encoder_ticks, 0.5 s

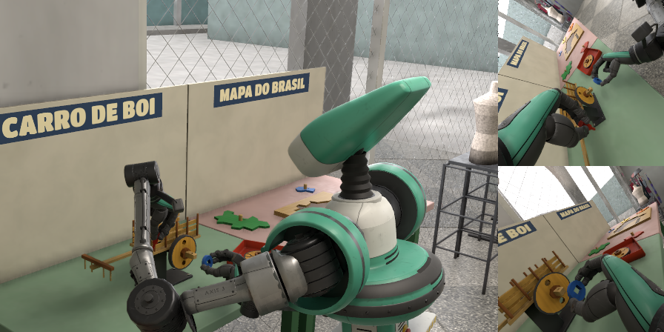R joints 12 12 -51 112 -81 -94 149, 473 -110 98, 98 -6 -16, -3 -97 23, 31, tips 17 24 124, 24 70 125, 6 70 125, -10 43 56, -22 42 51. L joints 71 34 -40 102 84 -84 -47, 519 59 225, 34 -6 -94, 9 100 -2, 2, tips 14 -38 124, 23 -52 125, 6 -58 125, -10 -43 56, -22 -42 51. Torso joints 229. Camera -372 1251 817, 46 -85 -27, -87 -49 4
2181,2187,1464,3323,1128,984,3743,31,17,24,124,24,70,125,6,70,125,-10,43,56,-22,42,51,2851,2437,1590,3209,3006,1087,1518,2,14,-38,124,23,-52,125,6,-58,125,-10,-43,56,-22,-42,51,229

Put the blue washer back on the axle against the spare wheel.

2247,2117,1471,3195,1079,941,3876,16,18,42,119,23,61,123,6,62,122,-10,43,56,-21,42,51,2851,2436,1590,3209,3006,1087,1519,0,13,-51,120,23,-51,125,6,-47,120,-10,-43,55,-22,-42,51,229
